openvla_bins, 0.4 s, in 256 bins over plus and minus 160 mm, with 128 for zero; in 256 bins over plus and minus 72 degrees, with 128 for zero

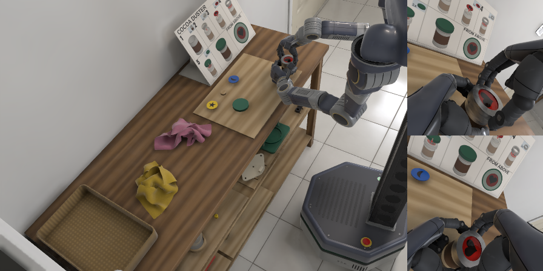R 370 -337 1688, 15 62 77, -57 -58 58, 60, tips 12 6 124, 26 80 125, 7 82 125, -10 43 56, -22 42 51. L 377 -311 1715, 63 -42 66, 78 41 -48, 52, tips 14 -13 124, 25 -79 125, 6 -81 126, -10 -43 56, -22 -41 51. Base. Camera 2053, -15 -62 -77

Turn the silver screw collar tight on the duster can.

126 118 116 125 116 113 225 130 118 128 127 142 128 127 139 128 128 127 131 129 126 130 112 141 112 128 129 129 215 128 142 128 127 115 128 128 115 128 128 128 131 128 129 130 128 128 128
